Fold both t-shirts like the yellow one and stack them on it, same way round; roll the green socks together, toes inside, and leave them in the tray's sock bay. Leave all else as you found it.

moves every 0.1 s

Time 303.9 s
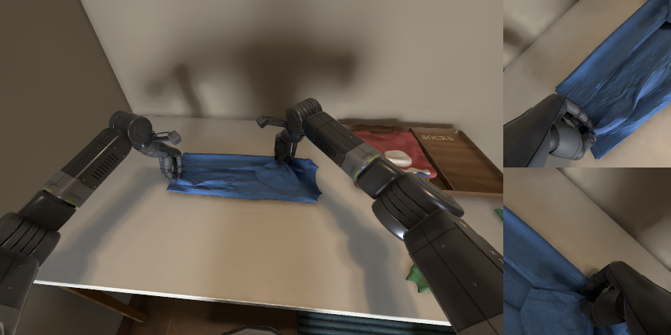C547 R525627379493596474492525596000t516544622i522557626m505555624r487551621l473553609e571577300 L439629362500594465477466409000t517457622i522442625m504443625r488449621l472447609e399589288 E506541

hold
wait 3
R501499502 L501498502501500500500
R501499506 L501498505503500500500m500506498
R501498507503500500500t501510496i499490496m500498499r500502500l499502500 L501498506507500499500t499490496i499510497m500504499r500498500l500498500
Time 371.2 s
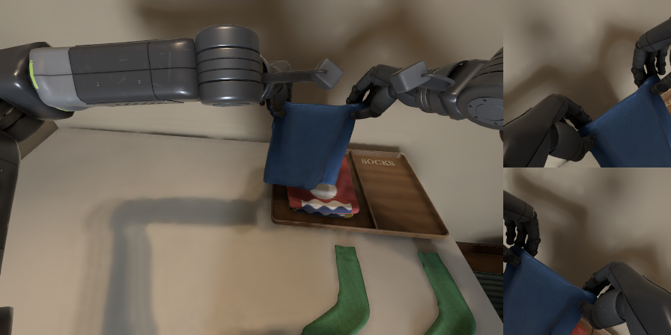C547 R555556344479591535493463593004t517542622i521561626m504560625r487554622l472556609e634567269 L519557347527591531478537410004t517460623i522441626m504442626r487447622l472446609e430530308 E506541

hold
R503500498500500500500 L503500497
L502500498
hold
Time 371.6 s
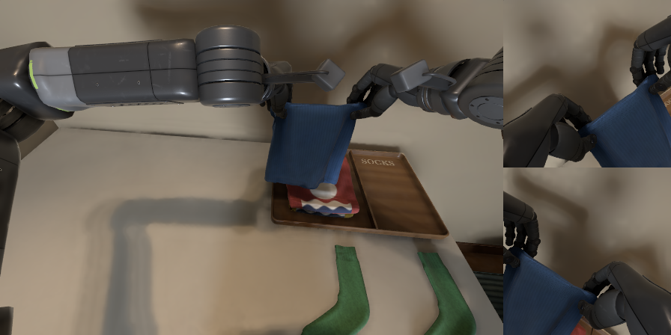C547 R555556343480591535493463593004t517542622i521561626m504560625r487554622l472556609e633566269 L520557346527591531477537410004t517461623i521441626m504442625r487447622l472446609e430530308 E506541

hold
hold
hold
hold
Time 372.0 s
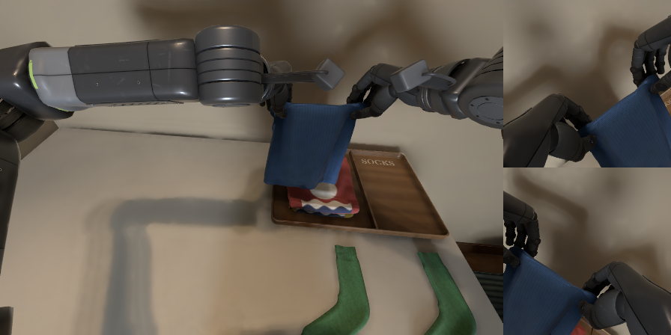C547 R555556343480591535493463593004t517542622i521561626m504560625r487554622l472556609e633566269 L519557346527591531478537410004t517461623i521441626m504442625r487447622l472446609e430530308 E506541

R508503505 L506501505501500500500
R512503510501500501500 L510501511
R515503515 L514501515
R516502517501500501500 L515500517
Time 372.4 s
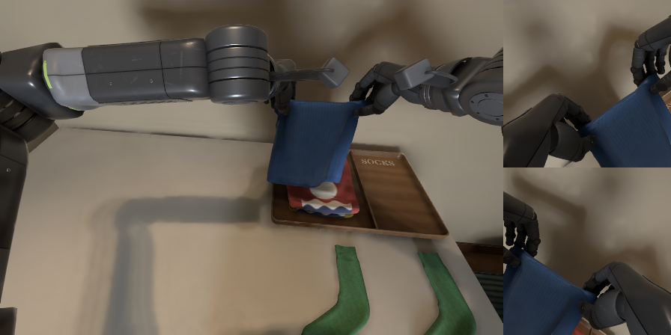C547 R558556347480591536494462592004t517542622i521561626m504560625r487554622l472556609e634567268 L522557350527591532478538410004t517460623i521441626m504442625r487447622l472446609e433531309 E506541

R517502518 L515500519501499500500
R517502519 L515501520
R517503521501500501500 L516501522
R517503522 L516501523501500499500e483506497
